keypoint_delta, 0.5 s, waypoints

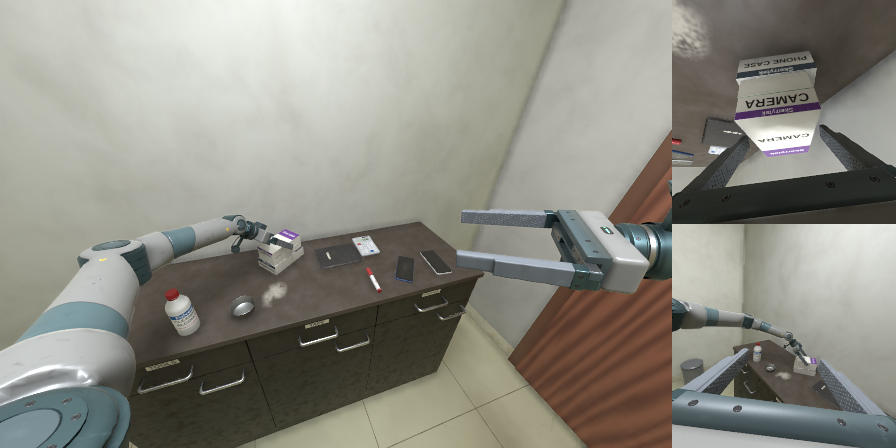R 217 206 308, -86 19 47, 48 -1 88, 128. L -256 586 827, 40 69 60, -83 1 55, 128. Camera 695, 0 51 86, 100 0 0

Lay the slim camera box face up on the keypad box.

R500500499499500500499499500 L478408468501500499501499499
